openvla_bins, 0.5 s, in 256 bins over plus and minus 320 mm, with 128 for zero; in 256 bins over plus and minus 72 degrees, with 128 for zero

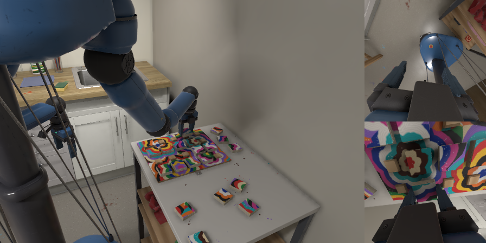R 19 51 1268, -9 82 56, -88 20 -43, 53. L -521 129 1073, -5 87 49, 83 31 -47, 94. Base. Camera 1571, 5 -87 -49

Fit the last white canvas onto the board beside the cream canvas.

128 127 129 127 131 130 116 128 128 128 128 128 128 255 128 128 128
